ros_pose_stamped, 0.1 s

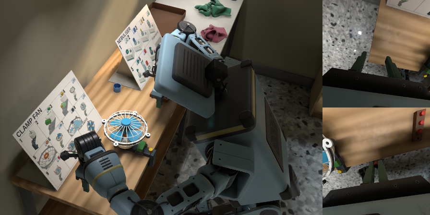R 362 -186 132, 1 -1 -100, -21 -98 1, 11. L 531 311 152, 1 0 -100, -17 -99 0, 53. Base. Camera 229 1087 1303, 7 -73 -68, -98 -17 8
right_pose: {position: {x: 0.3623, y: -0.1863, z: 0.1319}, orientation: {x: 0.995, y: -0.103, z: 0.004, w: 0.005}}
right_gripper: {position: 0.0113}
left_pose: {position: {x: 0.5305, y: 0.3107, z: 0.1521}, orientation: {x: 0.996, y: -0.086, z: 0.003, w: 0.001}}
left_gripper: {position: 0.0530}
base: {forward: 0.0000, left: 0.0000, turn_left: 0.000}

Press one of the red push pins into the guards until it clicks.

right_pose: {position: {x: 0.3663, y: -0.1355, z: 0.1489}, orientation: {x: 0.995, y: -0.095, z: 0.004, w: 0.001}}
right_gripper: {position: 0.0000}
left_pose: {position: {x: 0.5303, y: 0.3106, z: 0.1517}, orientation: {x: 0.996, y: -0.086, z: 0.003, w: 0.001}}
base: {forward: 0.0000, left: -0.0001, turn_left: 0.000}
